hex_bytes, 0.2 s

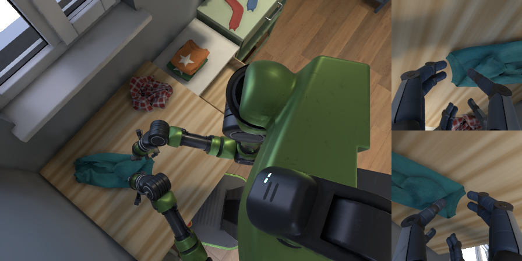R -189 1064 197, -7 100 -6, 90 9 42, 39, tips 0 -29 145, 12 27 146, -12 28 146. L -190 1062 81, -6 100 7, -97 -8 22, 37, tips 0 27 145, 12 -27 146, -12 -27 146. Base. Camera 1918, 3 96 28, 100 -3 0

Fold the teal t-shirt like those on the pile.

7F98148847F5806756C0B80080E8068007EC8018007EC8008197C086B80081D8ECC09800800800800800800800800800800800800
